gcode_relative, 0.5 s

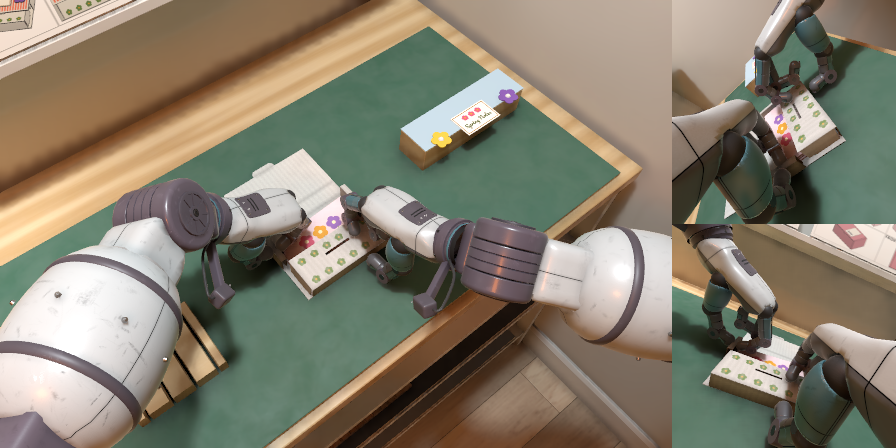R 634 -97 828, 33 19 -92, 94 -9 32, 17, tips 24 32 133, 25 85 135, 8 54 93. L 716 6 823, 15 -5 -99, -2 100 -5, 0, tips 24 -43 133, 27 -68 135, 9 -55 79. Base. Camera 301 190 1579, 44 -31 -84, -61 -79 -2

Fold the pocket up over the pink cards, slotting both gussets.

T1 G91 G1 X23.8 Y-3.3 Z26.3 A0.0 B5.0 C0.8 S18.3
T1 M100 (thumb) 0.0 -1.1 0.0
T2 G91 G1 X0.0 Y0.0 Z0.0 A0.0 B0.0 C0.0 S0.2
